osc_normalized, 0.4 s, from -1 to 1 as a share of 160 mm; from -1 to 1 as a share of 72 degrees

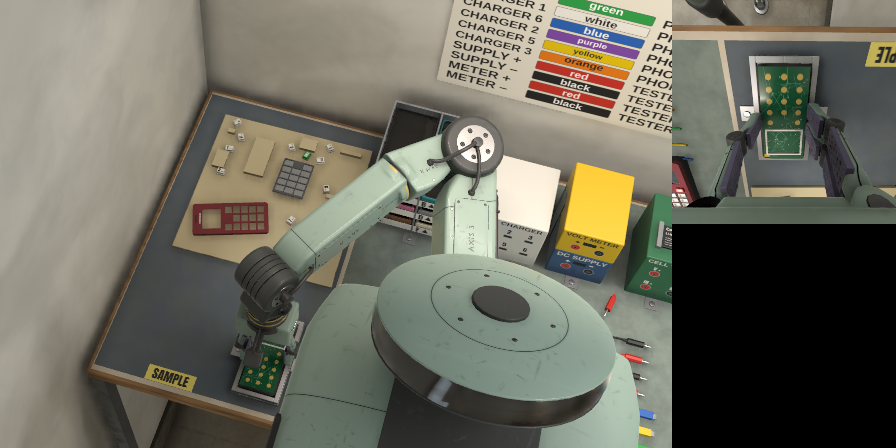R 286 285 36, 0 0 -100, 1 100 0, 55. Base. Camera -330 93 1525, 50 9 -86, 26 -97 5

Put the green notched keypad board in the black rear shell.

[0.000, 0.000, -0.007, 0.000, 0.000, 0.000, -0.17, 0.000, 0.000, 0.000]
